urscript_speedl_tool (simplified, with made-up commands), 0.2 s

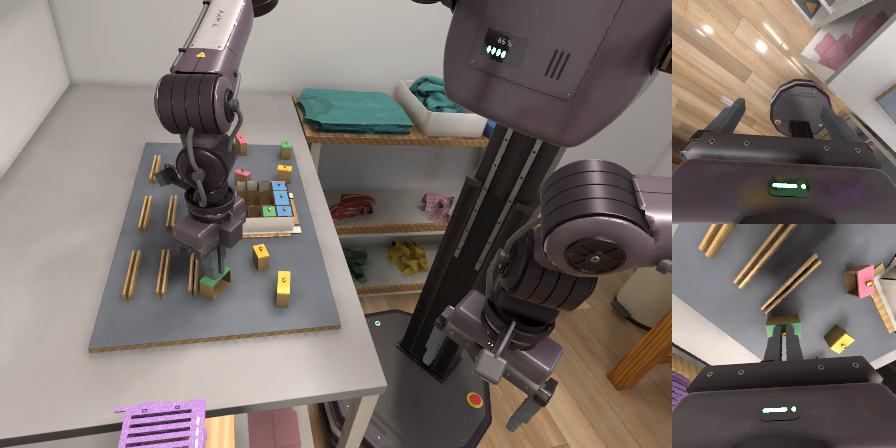R -133 501 482, 0 100 1, 41 -1 91, 6. L 236 453 277, 0 100 0, -74 0 68, 110. Base. Camera 564, 9 62 78, 99 -14 0

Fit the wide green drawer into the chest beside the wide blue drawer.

right: speedl(in_tool([0.001, 0.000, -0.121, 0.00, 0.00, 0.00]), a=5)
right: rq_move(255)
left: speedl(in_tool([0.000, 0.000, 0.000, 0.00, 0.00, 0.00]), a=5)
left: rq_move(0)
set_base([0.000, 0.000, 0.00])
